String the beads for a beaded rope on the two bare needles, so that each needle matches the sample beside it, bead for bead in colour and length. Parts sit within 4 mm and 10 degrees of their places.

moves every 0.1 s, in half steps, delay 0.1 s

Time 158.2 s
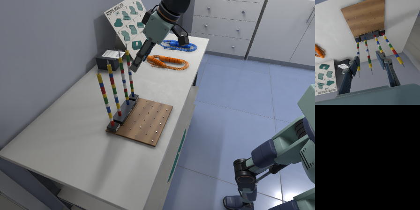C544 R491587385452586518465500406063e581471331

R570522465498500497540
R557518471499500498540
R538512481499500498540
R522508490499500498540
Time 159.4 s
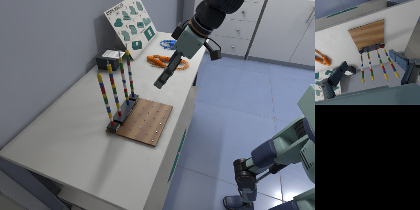C544 R508592377453587518464500407138e589466333

hold
hold
hold
hold
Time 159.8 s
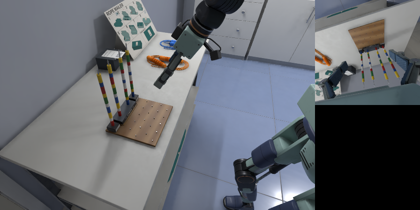C544 R508592377453587518464500407138e589466333

done
